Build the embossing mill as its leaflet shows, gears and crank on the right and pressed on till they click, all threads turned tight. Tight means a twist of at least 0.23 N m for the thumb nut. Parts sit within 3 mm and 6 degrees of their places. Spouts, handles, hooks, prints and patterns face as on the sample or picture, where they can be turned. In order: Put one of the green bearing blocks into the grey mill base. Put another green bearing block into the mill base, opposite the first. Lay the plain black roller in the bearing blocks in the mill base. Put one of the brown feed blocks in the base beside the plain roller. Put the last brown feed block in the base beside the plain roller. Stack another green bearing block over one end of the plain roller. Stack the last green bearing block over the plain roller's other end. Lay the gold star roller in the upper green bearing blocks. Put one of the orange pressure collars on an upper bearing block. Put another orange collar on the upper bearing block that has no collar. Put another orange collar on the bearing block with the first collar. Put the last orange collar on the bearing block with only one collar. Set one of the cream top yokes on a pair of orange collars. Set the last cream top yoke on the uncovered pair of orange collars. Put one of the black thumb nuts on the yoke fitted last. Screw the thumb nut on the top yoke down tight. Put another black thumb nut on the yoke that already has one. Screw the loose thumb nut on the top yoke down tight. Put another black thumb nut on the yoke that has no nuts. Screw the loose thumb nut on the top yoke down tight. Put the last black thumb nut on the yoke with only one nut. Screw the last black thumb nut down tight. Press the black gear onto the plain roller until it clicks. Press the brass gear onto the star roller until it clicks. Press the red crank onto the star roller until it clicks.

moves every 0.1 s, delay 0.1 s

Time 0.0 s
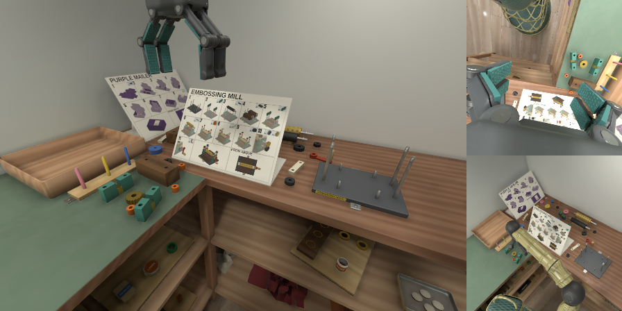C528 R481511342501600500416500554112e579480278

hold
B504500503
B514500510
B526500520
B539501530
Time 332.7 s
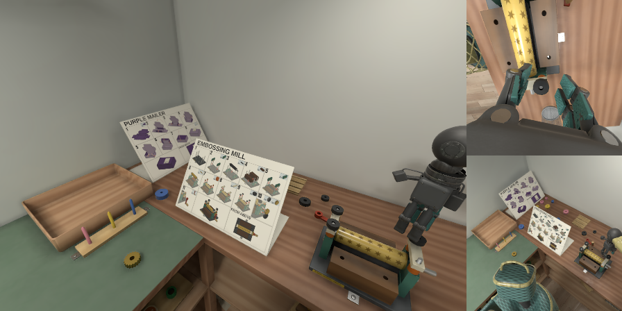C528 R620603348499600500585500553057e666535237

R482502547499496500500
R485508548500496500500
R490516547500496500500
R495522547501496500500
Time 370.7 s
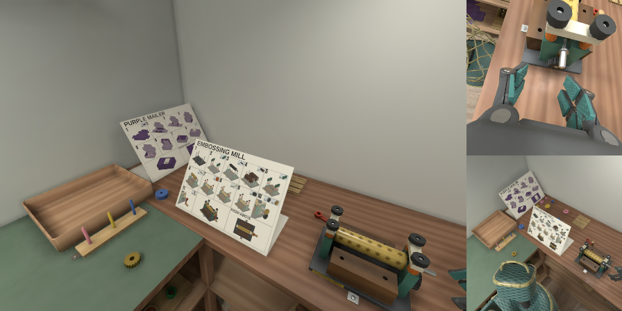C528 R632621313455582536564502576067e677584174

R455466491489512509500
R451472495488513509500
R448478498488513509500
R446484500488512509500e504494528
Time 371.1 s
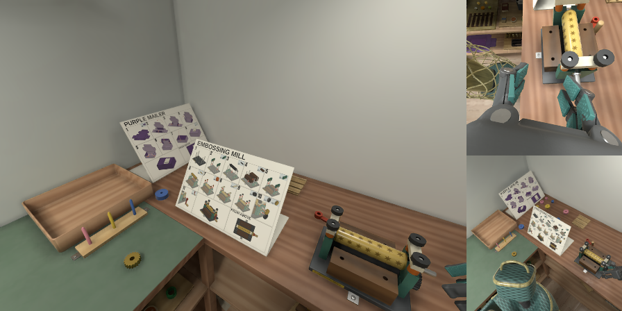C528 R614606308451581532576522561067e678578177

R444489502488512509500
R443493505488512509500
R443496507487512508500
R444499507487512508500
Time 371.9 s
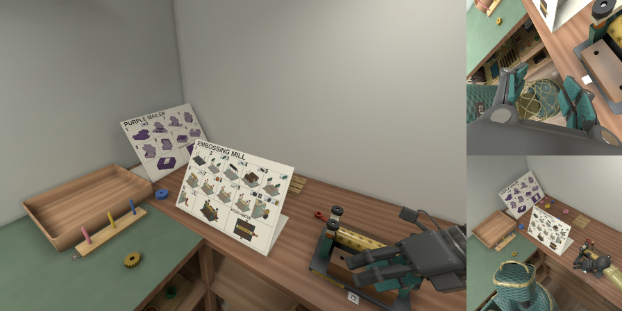C528 R564602313442579521581557512067e679568217

R445509512487512507500
R445510512486512507500
R446511512486512507500
R446511513486512506500
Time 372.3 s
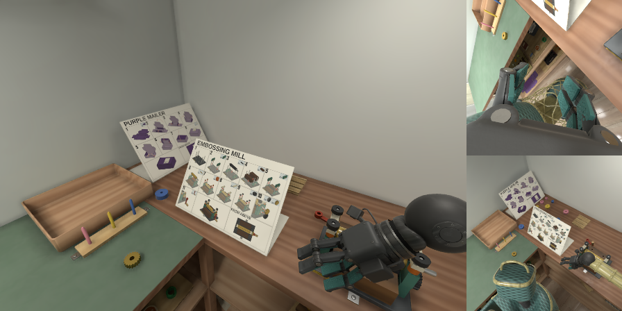C528 R543605317438577516576564488067e675565235

R446512514486511506500e476493558
R446513514485511506500e474496557
R447513515485512506500e470494555
R447513515485512506500e467494553
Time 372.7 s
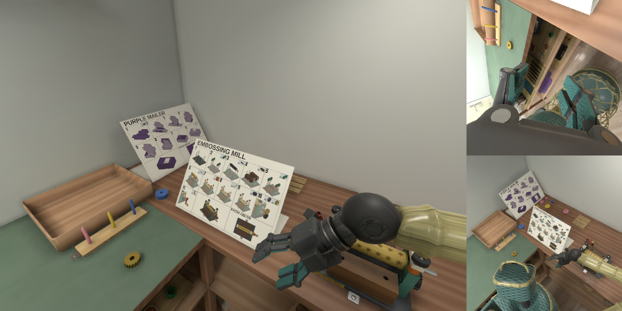C528 R520610322434574510566564462067e665561260

R446513515485511505500e466498552
R447513515484511505500e462498550
R447513516484511505500
R447513516484510505500
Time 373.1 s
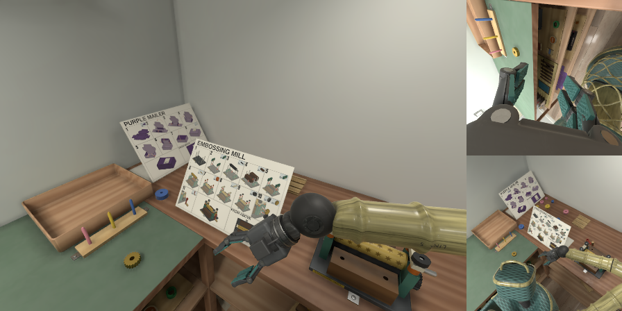C528 R498616328430571504553556437067e649559283

R447512516484510505500
R448512516484510504500
R448512517484510504500
R447511517483510504500
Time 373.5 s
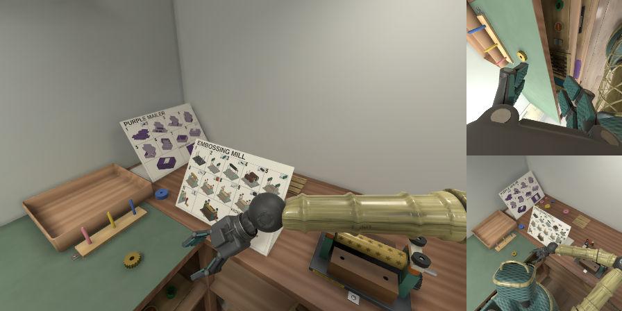C528 R475621335426567498539541418067e631560301

R447511517483510503500
R447510517483510503500
R447510517484509503500
R448509517486507503500
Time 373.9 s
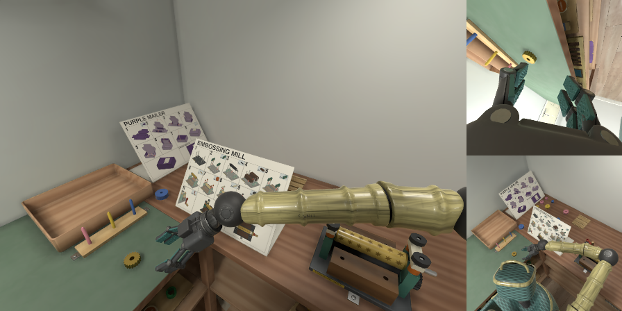C528 R453626342422562492525519405067e611565316

R449508517489506502500
R452507516492505501500
R461507513495503501500
R470506510
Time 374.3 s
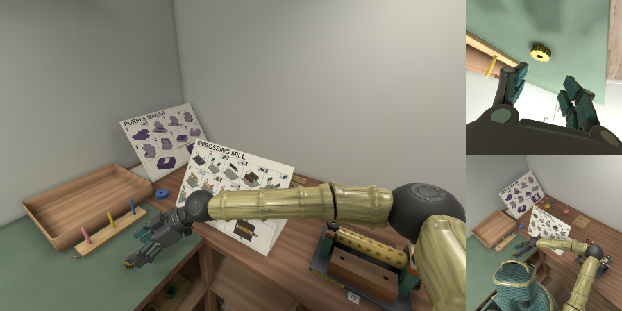C528 R429629349420558487516501401067e587573326

R482505508500501501500
R490503504
R496502502
hold
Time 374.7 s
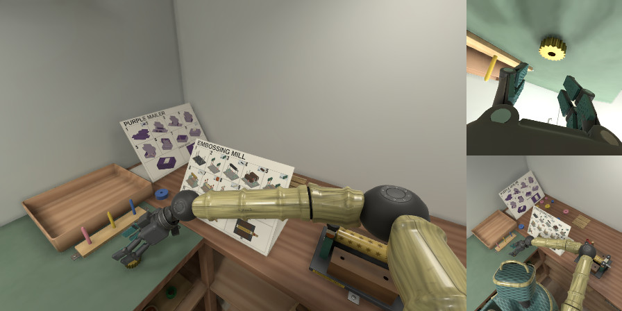C528 R421631351419557487516500401067e582575328

hold
hold
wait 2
R501499500
hold
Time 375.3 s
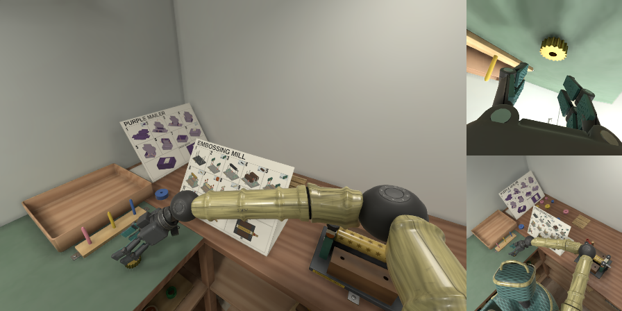C528 R422632352419557487515500401067e582575328

hold
R500500500
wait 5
R499506499500501500500
R498513499
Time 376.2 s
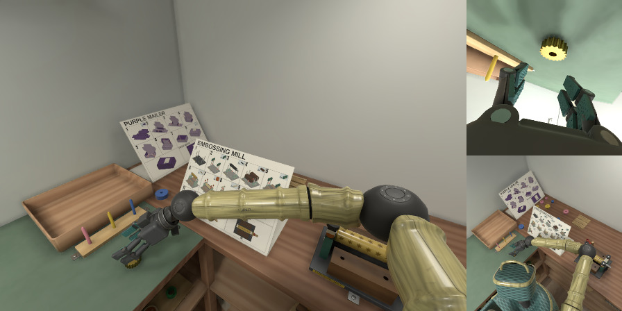C528 R422632352419557488515500401067e582575328

R498519499500501500500
R500523499
R500519499
R500512500
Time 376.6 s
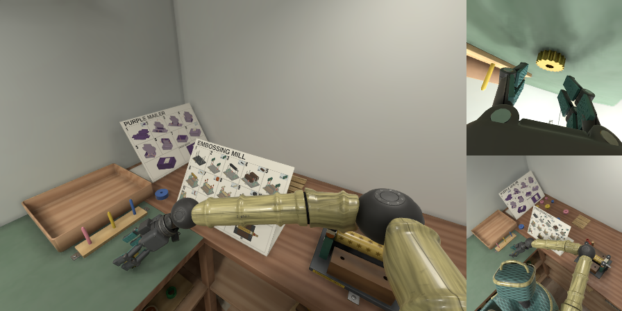C528 R421639351419557488514500401067e581579328

hold
R500502499
R500500499500500499460
R500500500500500500460
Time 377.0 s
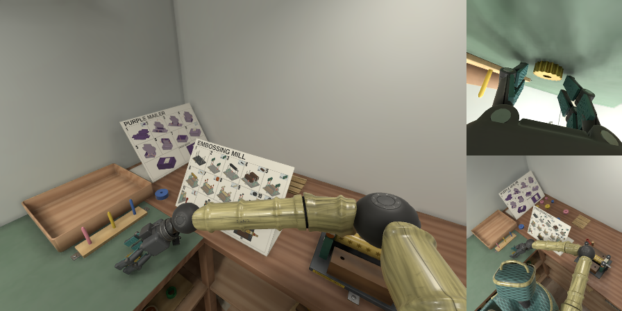C528 R421642351419557488514500401067e581581328

R500500500500500500460
R500500500500500500460
R500500500500500500490
R500500500500500500490
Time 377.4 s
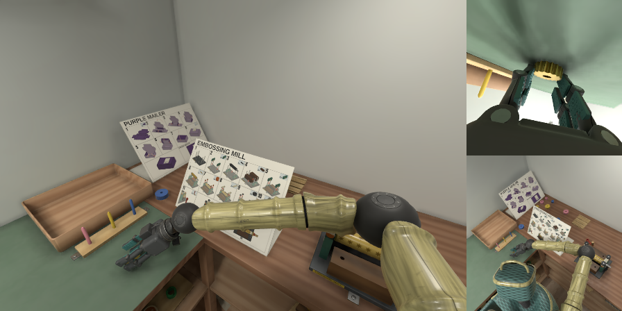C528 R421642351419557488514500401043e581580328

R500500500500500500490
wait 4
R500497500
R502494499
R509490498
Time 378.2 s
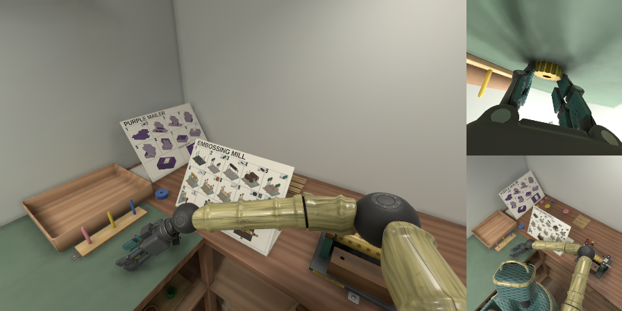C528 R421642351419557488514500401043e581580328

R518488497501500500500
R530488496504498499500
R540489493506497499500
R547490492509495499500
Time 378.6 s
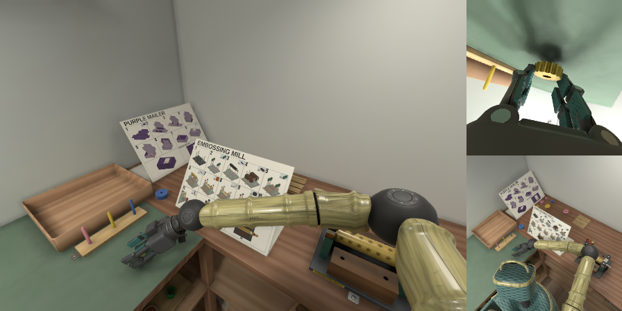C528 R429638350419558489515502401043e588576326

R551490491513493499500
R553490491515491498500
R553490490516491497500
R553490490517490497500
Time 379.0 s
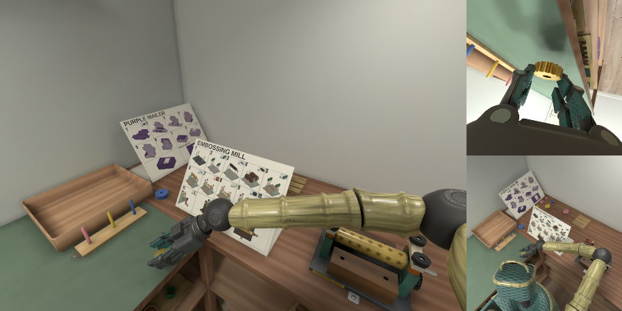C528 R450633346421561493523519405043e608571318

R552490491517490497500
R552490491517489497500
R553489491517489496500
R552489490517489496500e544501464
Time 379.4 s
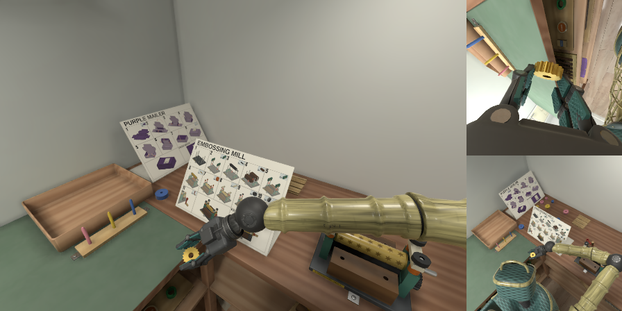C528 R473629342424565498538541417043e628567305

R552488490516489496500
R552488491516489496500
R552487491516489496500
R552487490516489495500
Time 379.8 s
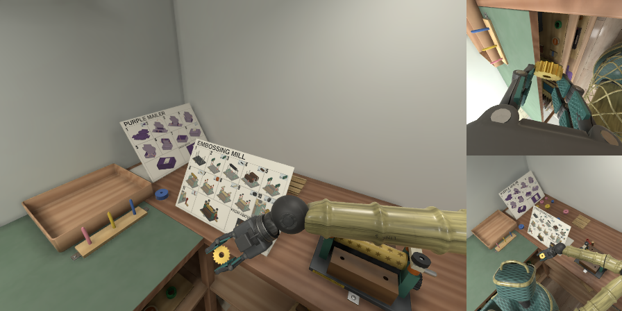C528 R495624338428569503552557436043e646567289

R552487490516488495500
R552487491515488495500
R552487491515488495500
R551486490515488494500e527506452
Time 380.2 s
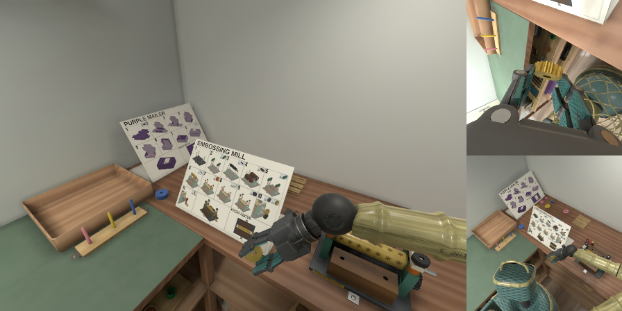C528 R520618333432573509566566464043e664568264

R552486490515488494500
R552485490515488494500
R552485491515488494500
R552485491515488494500
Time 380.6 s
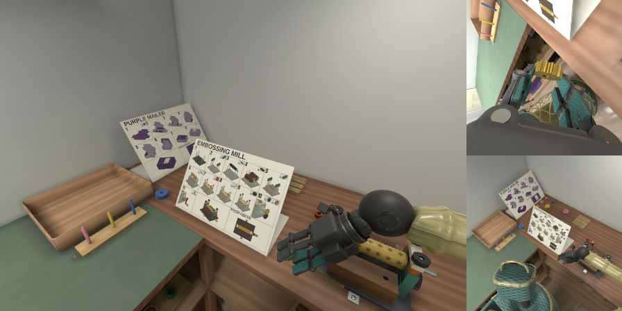C528 R540613329436576514575565487043e671569248

R552486491514487494500
R552486491514487493500e511508454
R551486491514488493500
R552486491514488492500
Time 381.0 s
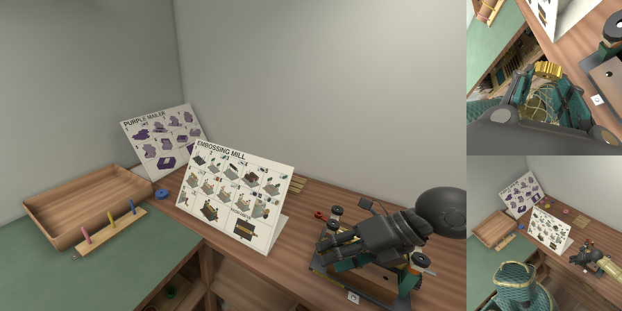C528 R562607325440578519580558515043e678572226

R552487491513487492500
R553487492513487492500
R553489492513487492500e502508461
R554491492513487492500
